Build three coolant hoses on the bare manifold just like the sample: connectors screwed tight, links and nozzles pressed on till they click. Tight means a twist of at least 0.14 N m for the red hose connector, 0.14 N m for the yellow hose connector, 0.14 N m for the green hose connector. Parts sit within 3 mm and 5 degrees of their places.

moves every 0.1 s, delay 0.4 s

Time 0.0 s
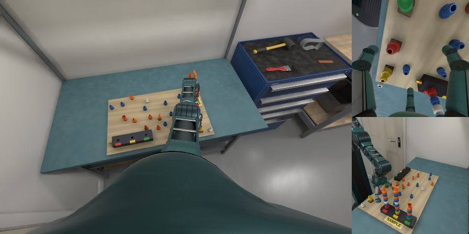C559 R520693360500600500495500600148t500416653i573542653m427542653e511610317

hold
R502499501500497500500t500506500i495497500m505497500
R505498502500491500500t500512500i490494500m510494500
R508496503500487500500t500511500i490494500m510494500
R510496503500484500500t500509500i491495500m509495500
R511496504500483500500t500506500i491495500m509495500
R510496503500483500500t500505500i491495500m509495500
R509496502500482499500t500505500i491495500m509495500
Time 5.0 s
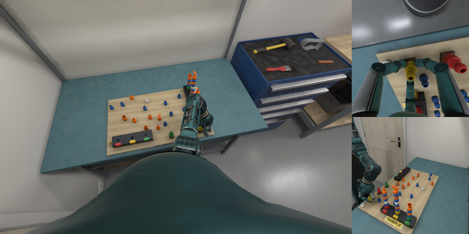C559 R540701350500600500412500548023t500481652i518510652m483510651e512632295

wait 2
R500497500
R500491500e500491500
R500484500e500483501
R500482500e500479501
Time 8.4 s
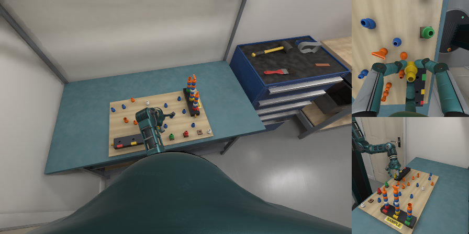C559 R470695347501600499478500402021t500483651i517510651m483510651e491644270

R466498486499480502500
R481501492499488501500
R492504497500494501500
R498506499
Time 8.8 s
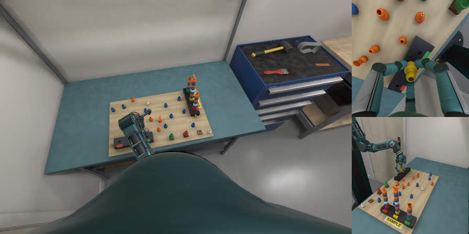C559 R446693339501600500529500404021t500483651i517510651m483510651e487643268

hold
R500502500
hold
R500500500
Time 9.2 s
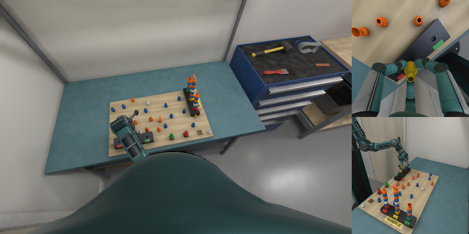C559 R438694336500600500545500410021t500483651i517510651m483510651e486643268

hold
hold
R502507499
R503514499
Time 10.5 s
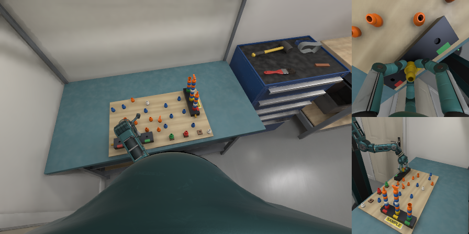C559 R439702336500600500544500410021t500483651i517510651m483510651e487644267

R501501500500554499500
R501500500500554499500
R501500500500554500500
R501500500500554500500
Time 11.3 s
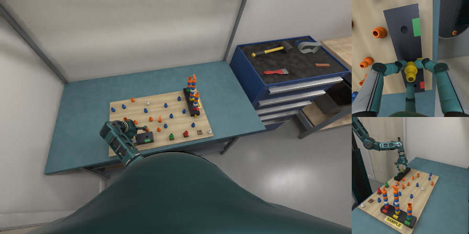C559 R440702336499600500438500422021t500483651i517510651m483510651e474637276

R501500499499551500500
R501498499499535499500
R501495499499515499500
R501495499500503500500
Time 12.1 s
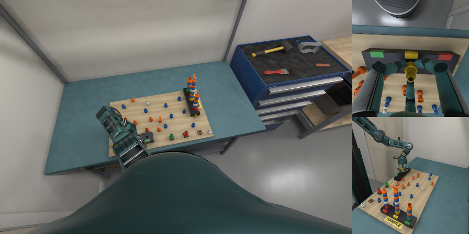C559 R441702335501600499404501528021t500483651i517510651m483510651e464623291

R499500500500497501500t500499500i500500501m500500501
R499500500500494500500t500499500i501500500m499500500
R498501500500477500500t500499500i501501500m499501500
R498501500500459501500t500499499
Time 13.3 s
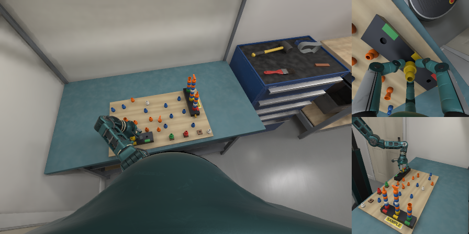C559 R440702336500600499422500437027t500478651i519511652m481511651e473637277

R500500500500447500500t500502500
R501500500501451500500
R500500501501468501500t500503500
hold
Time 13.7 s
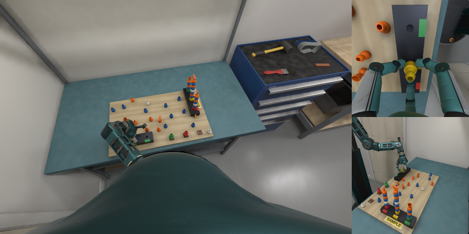C559 R439702335500600499487499401027t500479651i519511652m481511651e482642269

R500500500500498500500
hold
Rt500498501i503502501m500500501
Rt500497501m501499501
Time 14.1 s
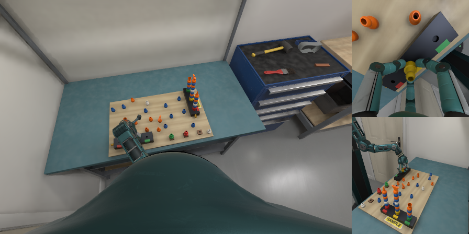C559 R439702336500600500542500409027t500480651i519511651m481511651e486644267

R501501499500501500500m502499501
R501501499500502500500m503498501
R500500499500505500500i501501501m504498501
R500500499499522500500i500500501m501500499
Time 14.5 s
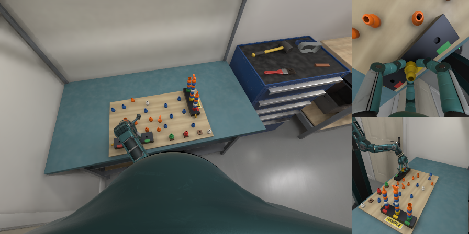C559 R440702336500600500542500409029t500479652i521512652m481511652e487644267

R500500500499540500500t500508497i490494496m510494494
R500500501500550500500t500515494i482490491m516491490
R500500501501552499500t500519491i478488488m521488487
R500499501501553499500t500520489i481489488m524486484
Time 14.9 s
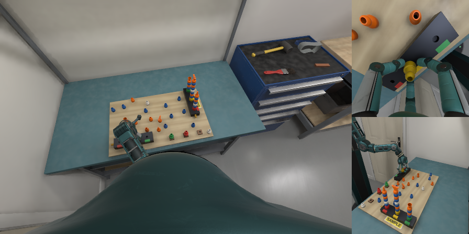C559 R440702335500600499530499405030t500477652i523513653m483510653e486644267

R500499500500553500500t500522488i478487486m526485482
R501499500500552500500t500524486i476486483m529483479
R501499500500552500500
R501499500499552499500t500524487i476486484
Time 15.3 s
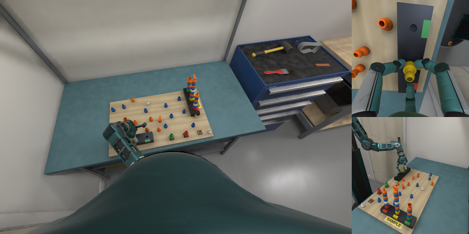C559 R440703335500600500459500409022t500479651i516509650m484509651e478640272

R501498500499552500500m528483480
R501498500499552500500
R501498499500549500500
R502498499500532499500
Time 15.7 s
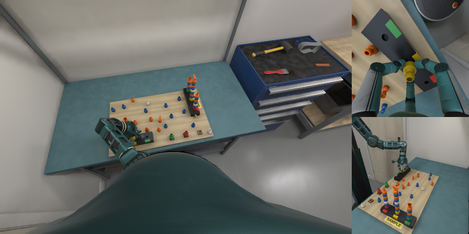C559 R440703335500600500408500460021t500480651i516509650m485509651e469633281

hold
R501498499499502500500
hold
hold
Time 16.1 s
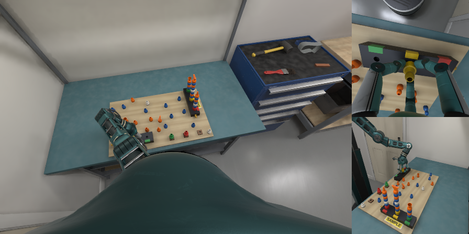C559 R440703335500600501403500523021t500480651i516509650m485509651e463623291

R501499499500500500500
hold
hold
Rm527483480
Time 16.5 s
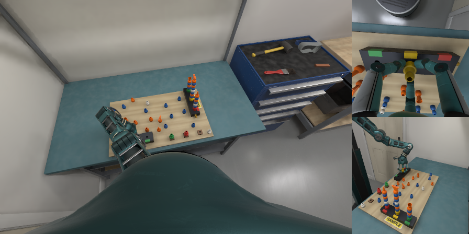C559 R440703335500600500403500525021t500480651i516509650m485509651e463622292

Rt500521489i479488487m524485484
Rt500509496i491495495m511493494
R501498499500497501500t500499500i500500501m500500501
Rt500499500i501500500m499500500
R501499498500496500500t500499500i501501500m499501500
R501500499500481500500m500500499
R500500500500462500500
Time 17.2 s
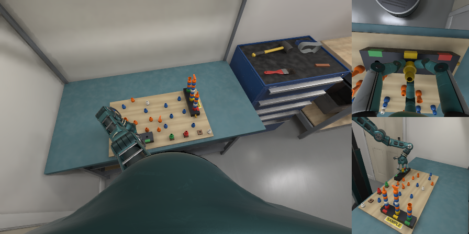C559 R440703335501600500403501525023t500479651i517510650m484509651e463622292

R500500500500450500500
R500500499500446500500m502499499
R500500499501445501500m502499499
R500500500501446501500
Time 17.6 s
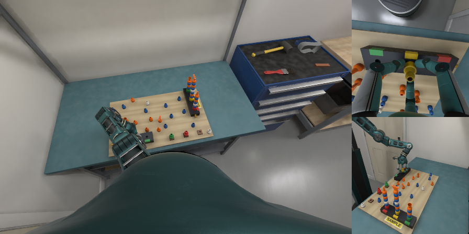C559 R440703335500600500400500507027t500478652i519511651m481511652e464627288

R500500500501447500500i498499500m502499499
R500500500501446500500
R500500500500446501500m502499499
R500500500500447501500i499499499m502499499
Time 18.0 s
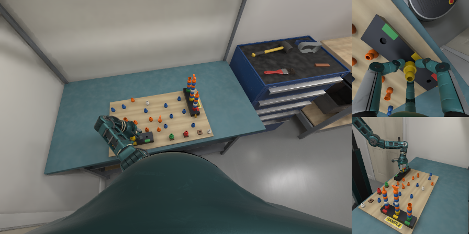C559 R440702335500600499422499437027t500477652i518511650m482511652e473637277

R500500500501446501500t500501499
R500499501501448501500m502499499
R500499502501464501500t500502499
R500499502501484501500
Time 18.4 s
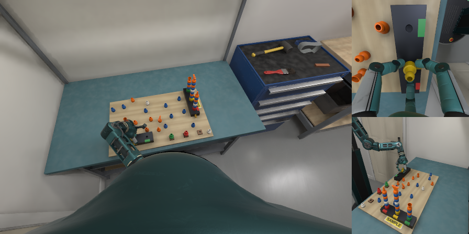C559 R440703335501600498486499401026t500477652i518510651m482510651e482642269

Ri498499499
hold
Rt500499501i503502502m498501501
Rt500502501i504502502m497502501
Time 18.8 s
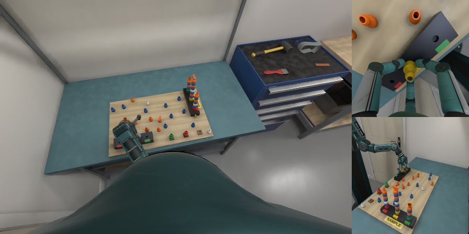C559 R439703335501600500544499410026t500477651i518510650m483510651e487644267

R500500500500501500500
R500501500500502500500t500504501
R500501499500504500500t500501500i498499500m501499500
R500500499500518500500t500511495i485491493m515492493
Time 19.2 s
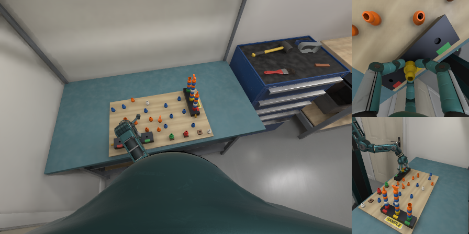C559 R440702336500600500545500411028t500477652i519511651m482511651e487644267

R501500498499537500500t500520489i474485485m526485485
R501500499499549500500t500525485i471483480m528484480
R500500499500553500500i473484481m527484481
R500500499500554499500
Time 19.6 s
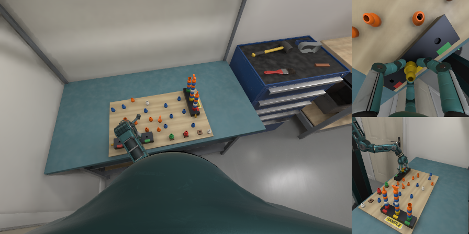C559 R440702336500600500541500409028t500480653i520512652m481511652e486644267

R500499499500554499500
R500499499500554499500m526485482
R500499499500554499500
R500499499499553500500
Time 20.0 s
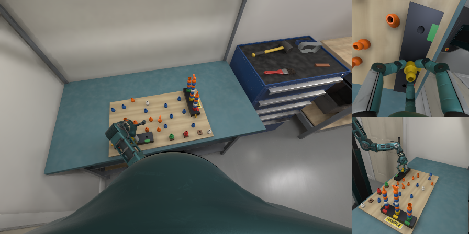C559 R440703335499600500474500403021t500481651i517510651m484509650e479641271

R500499499499553500500
R500499499499553500500
R500499499500552500500
R500499499500536499500
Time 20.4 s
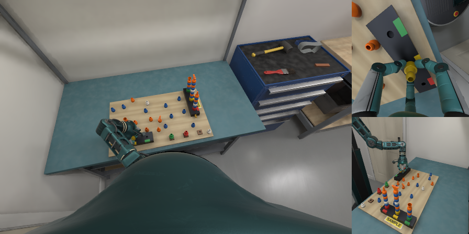C559 R440703335500600500415500448021t500481651i517510650m484509650e469633281

hold
R500498499499503500500
hold
Rt500520489i477486485m523486485
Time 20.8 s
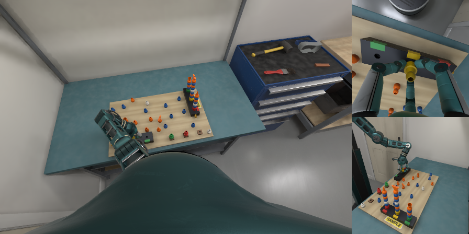C559 R440703335500600501402500518021t500481651i517510650m484509650e463624291

R500499499500499500500t500509496i490494495m510494495
R500499499500498500500t500499500i500500501m500500501
Rt500499500i501500500m499500500
R500499499500496500500t500499500i501501500m499501500
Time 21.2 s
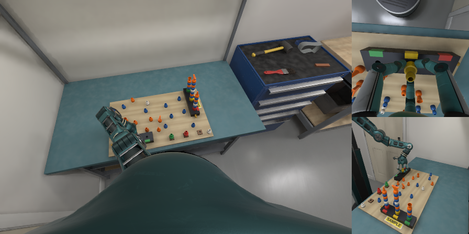C559 R440703335500600500403500525021t500481651i517510651m484509650e463623292

R500500499500481500500
R499500500500462501500
R499500500500451501500t500500499m501500499
R500500500501447500500t500500499i499500500
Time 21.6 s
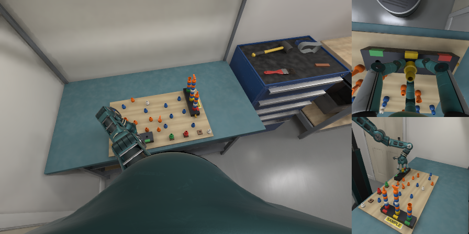C559 R440702335500600500402500522026t500479652i519511651m481511651e463623292

R500500499501447500500
R501500500501447500500
R501500500500447500500
R500500500500447500500
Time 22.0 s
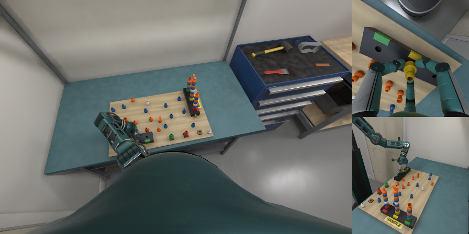C559 R439702336500600499408499462027t500478652i519511651m482511651e468632282

R500500500501447500500t500501500i500500499
R501500500501447501500
R501500500500447501500
R501500500500449500500
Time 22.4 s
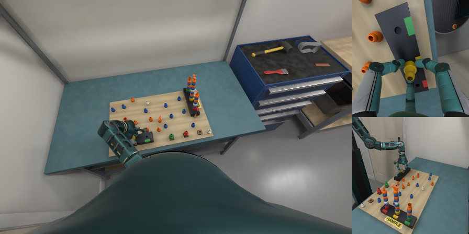C559 R439702335500600499459499409027t500478651i519511651m482511651e478640272

R500500501501464500500
R500500501501484501500t500502499
Rt500501500
Ri499499500
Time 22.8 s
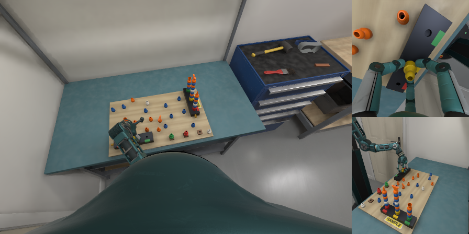C559 R439702335501600499532499405027t500478652i519511651m482511650e486643267

Rt500499501i503502502m496502502
R501501500t500503501
R501501499500501500500
R500501499499502499500t500504500
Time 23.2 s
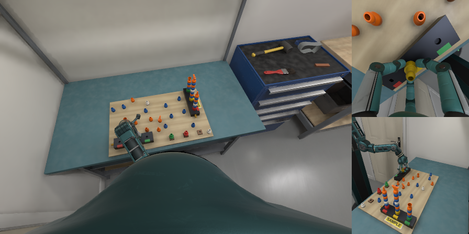C559 R440702336500600500545500411027t500479651i519511651m481511651e487644267

R500501499499503499500t500506497i491495496m509495496
R501501499500518500500t500516491i478487488m522487488
R501501498500537500500t500524486i469482480m531482480
R501500498500550500500t500524486m527484482
R500500499500554499500i473484482
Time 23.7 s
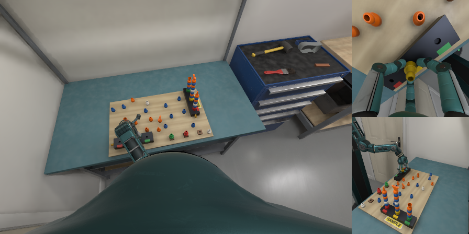C559 R439702336500600500544500410030t500480653i522513652m478513652e487644267

R500500499500554499500
R500499499500554499500
R500499499500554500500
R500499499500553500500
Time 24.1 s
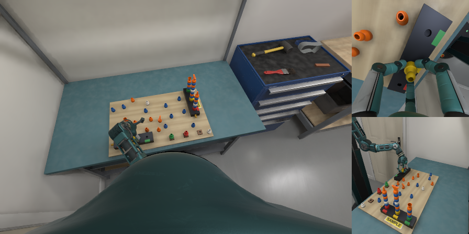C559 R440703335499600500493500400021t500482651i517510650m484510650e481642269

R499499499500553499500
R499499499499554499500
R499499499499553500500
R499499499499551500500
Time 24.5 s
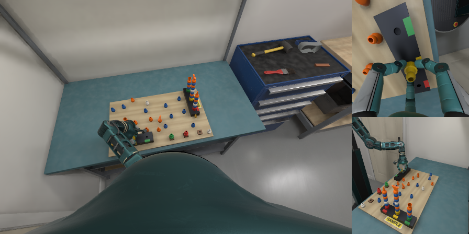C559 R440703335499600500426500433021t500482651i517510650m484510650e472636278

R499499499500536500500
R500499499500516500500
hold
R499499499499500500500i474483482m525484483
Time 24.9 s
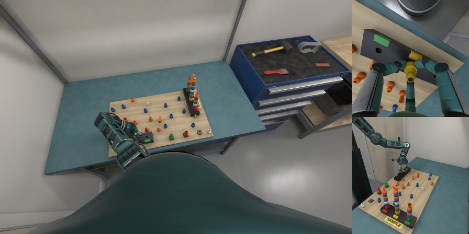C559 R440703335500600500400500501021t500482651i517510650m484510650e464625290

Ri474483482m526484483
Ri474483482m526484483
Rt500520489i477485485m522486486
Rt500509496i490493495m510494495
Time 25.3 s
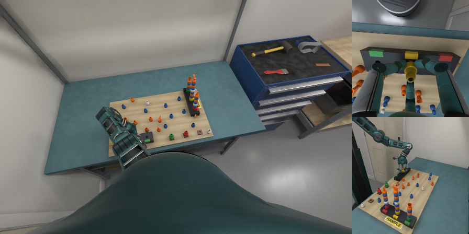C559 R440703335500600500403500524021t500482651i517510650m483510650e463623292

R499499499500499500500t500499500i500500501m500500501
R499499500500498500500t500499500i501500500m499500500
R499500500500496500500t500499500i501501500m499501500
R500500500500481500500
R500500500500463501500t500500499i500500499m500500499
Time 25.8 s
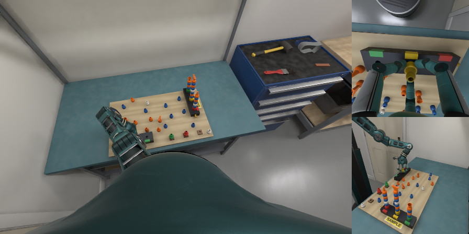C559 R440703335500600500403500524023t500481652i518510651m483510651e463623292

R500500499500451501500
R500500499501447500500t500501499
R500500499501447500500
R500500500500447500500i499500500
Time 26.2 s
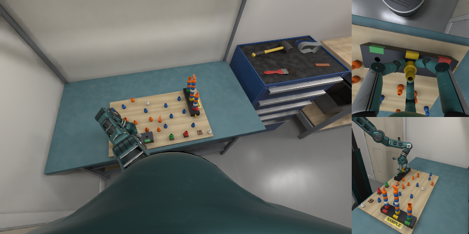C559 R440703335500600499400500498027t500479652i519511651m481511651e465627288

R500500500500447500500t500502499
R500501500501447500500
R501500500501447500500m501499500
R501500499500447500500t500502499
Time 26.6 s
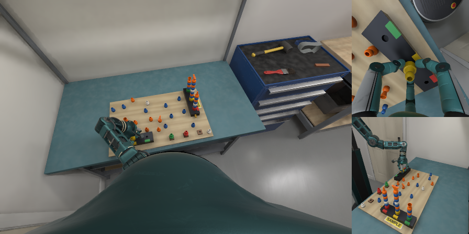C559 R439703336500600499428499430027t500478651i518511650m481511650e473637277

R500500500500448501500
R500501500500449501500t500503500
R500500500501464501500
R500500500501484501500
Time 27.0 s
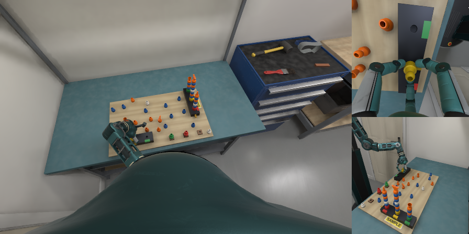C559 R440703335501600499496499400026t500478651i518511650m482511650e482642269

R500500500
Rt500502499m501499500
Ri498499500
hold
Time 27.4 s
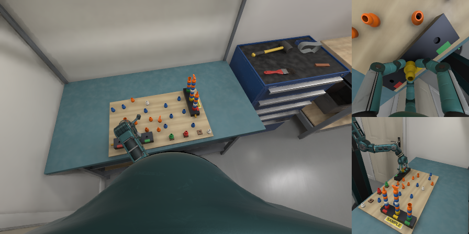C559 R439702335500600500545500411026t500479652i519511651m482511650e487644267

Rt500502499
R501501499m502499499
Ri498499499
hold
Ri498499499m502499499
hold
Rt500506498i494496498m506497498
Rt500515493i482490491m517490491
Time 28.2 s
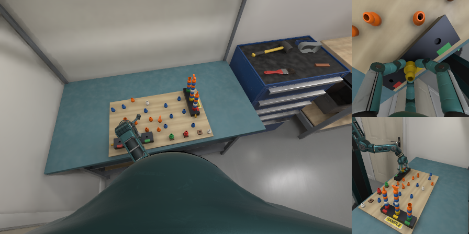C559 R440703335499600500545500411025t500480651i518510651m482510650e487644266

R500501499500501499500t500524487i472484482m527484482
R500500499500502499500i473484481m527484481
R500500499499509500500
R500500499499528500500
R500500498500544500500
R500500498500552499500
R500500499500554499500
